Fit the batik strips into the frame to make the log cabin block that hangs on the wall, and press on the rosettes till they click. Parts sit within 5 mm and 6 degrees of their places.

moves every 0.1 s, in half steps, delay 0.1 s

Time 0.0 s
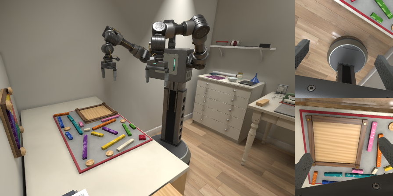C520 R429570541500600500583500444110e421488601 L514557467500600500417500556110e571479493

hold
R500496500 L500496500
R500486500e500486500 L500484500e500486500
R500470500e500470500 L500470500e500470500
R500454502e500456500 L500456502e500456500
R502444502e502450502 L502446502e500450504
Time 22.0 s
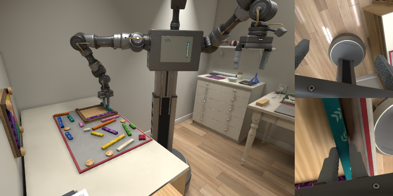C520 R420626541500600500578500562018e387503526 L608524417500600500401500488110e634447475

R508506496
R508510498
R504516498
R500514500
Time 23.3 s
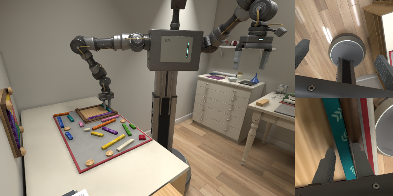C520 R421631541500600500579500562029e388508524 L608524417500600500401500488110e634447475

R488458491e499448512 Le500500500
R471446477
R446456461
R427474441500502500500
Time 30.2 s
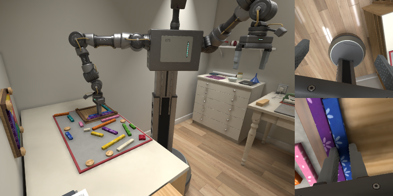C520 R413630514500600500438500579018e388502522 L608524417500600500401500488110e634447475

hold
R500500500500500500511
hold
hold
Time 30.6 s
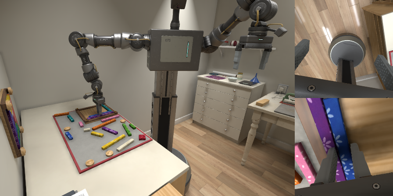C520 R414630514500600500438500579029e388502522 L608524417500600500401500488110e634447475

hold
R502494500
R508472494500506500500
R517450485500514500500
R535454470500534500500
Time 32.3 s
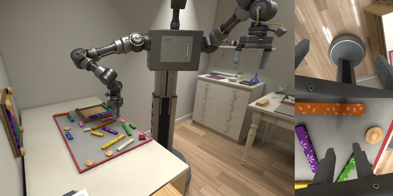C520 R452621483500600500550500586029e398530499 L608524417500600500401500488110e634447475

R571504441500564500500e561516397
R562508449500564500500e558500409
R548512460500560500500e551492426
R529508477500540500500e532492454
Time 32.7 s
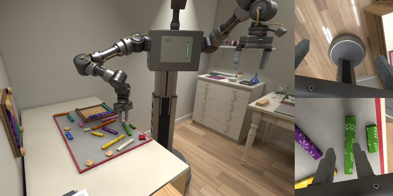C520 R466622472500600500582500557029e409534481 L608524417500600500401500488110e634447475

Re513496481
hold
R498500502500500500500
hold
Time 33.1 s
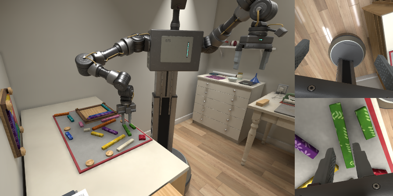C520 R470623469500600500591500541029e413533475 L608524417500600500401500488110e634447475

hold
R502526500
R502552500
R500556502
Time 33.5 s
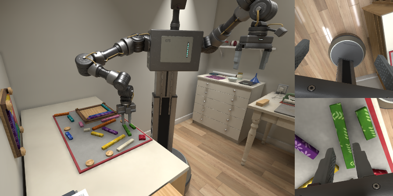C520 R470625469500600500591500542029e413534475 L608524417500600500401500488110e634447475

R498538500
hold
R500504500
hold
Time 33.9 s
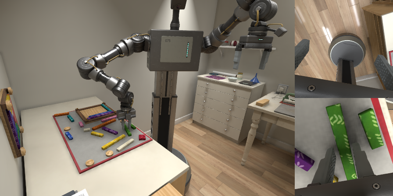C520 R470633469500600500591500541029e414538476 L608524417500600500401500488110e634447475

hold
hold
R500500500500500500470
hold
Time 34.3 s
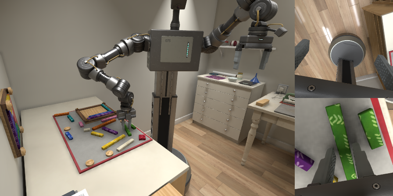C520 R470633469500600500591500542029e414538476 L608524417500600500401500488110e634447475

hold
hold
R498480504
R494446508
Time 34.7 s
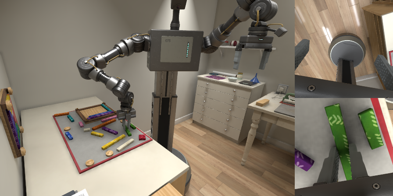C520 R470633469500600500591500542018e414538476 L608524417500600500401500488110e634447475

R479430527
R459446556500496500500
R440472583500492500500
R430490593500490500500
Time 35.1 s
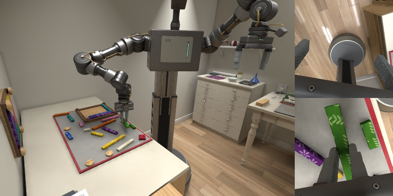C520 R464622476500600500590500543018e409532480 L608524417500600500401500488110e634447475

R427498598502492500500
R428500596502492500500
R430500595500492500500
R430498595500490500500
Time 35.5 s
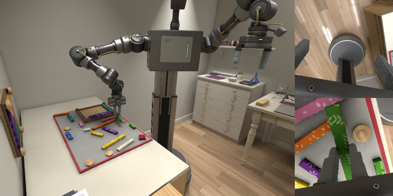C520 R450621495500600500588500548018e396524499 L608524417500600500401500488110e634447475

R430498595500490498500
R430498595500490498500
R428500596498492500500
R428500594498492500500
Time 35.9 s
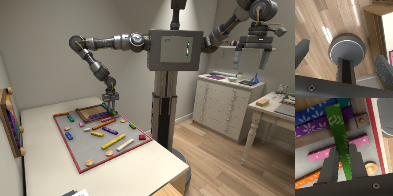C520 R437621511500600501585499553018e388509519 L608524417500600500401500488110e634447475

R430500591498492500500e498446546
R430502591500490500500
R436506585500490500500
R443510575500490500500
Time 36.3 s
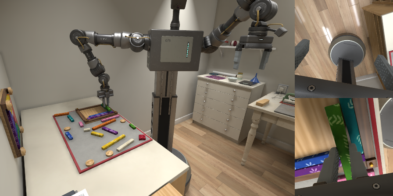C520 R421622532500600501581500559018e388497528 L608524417500600500401500488110e634447475

R461508554498492500500
R481504525
hold
hold
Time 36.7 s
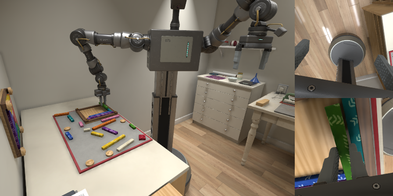C520 R414623541500600500578500562018e388496529 L608524417500600500401500488110e634447475

hold
hold
R502502500
hold
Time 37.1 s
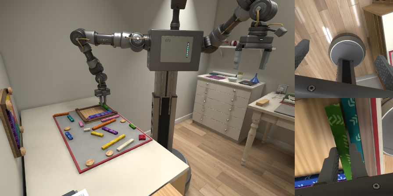C520 R414623541500600500578500562018e388496529 L608524417500600500401500488110e634447475

hold
hold
R502510500
R502520500
R500528500
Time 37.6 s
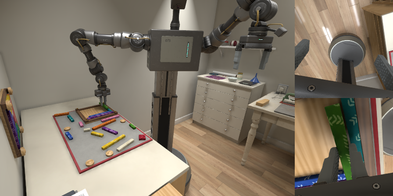C520 R414624541500600500578500562018e387497528 L608524417500600500401500488110e634447475

R500528500
R504520500
R506510502
R504504502
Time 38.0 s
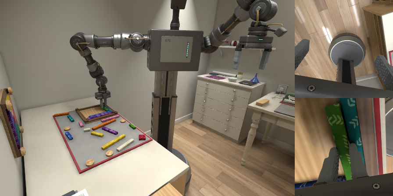C520 R415629541500600500578500562018e387503526 L608524417500600500401500488110e634447475

hold
R502500500
hold
hold
R502500500500500500511
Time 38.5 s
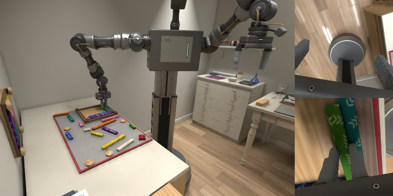C520 R415630541500600500579500562018e388504525 L608524417500600500401500488110e634447475

hold
hold
hold
R500496498
R504474490e500472504 Le500500500
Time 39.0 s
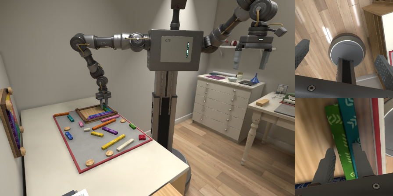C520 R416630541500600500579500562029e388504525 L608524417500600500401500488110e634447475

R509452476500498500500
R518452449502492500500
R530470418500488500500
R537488396500486500500
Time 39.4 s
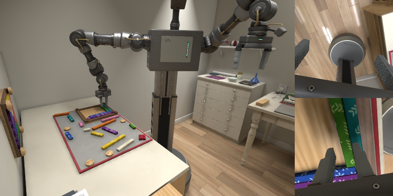C520 R417623536500600500577500563029e388496527 L608524417500600500401500488110e634447475

R541498388500486500500
R539502384500484500500
R539500386500484500500
R539498388502484500500
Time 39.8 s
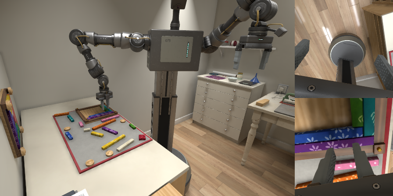C520 R425621515500600500570500571029e388500524 L608524417500600500401500488110e634447475

R541500388502486500500
R541500388502486500500
R539502390500486500500
R539504388500484502500
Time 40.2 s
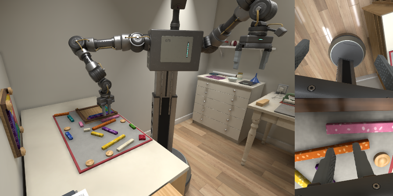C520 R434621492501600500563499578029e390512514 L608524417500600500401500488110e634447475

R539506390500484502500e536560416
R535508400500484500500e534544424
R528510419500486500500
R518508453
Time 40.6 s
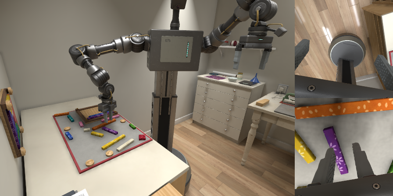C520 R442622471500600500554500584029e396523499 L608524417500600500401500488110e634447475

R507504482500496502500
hold
hold
hold
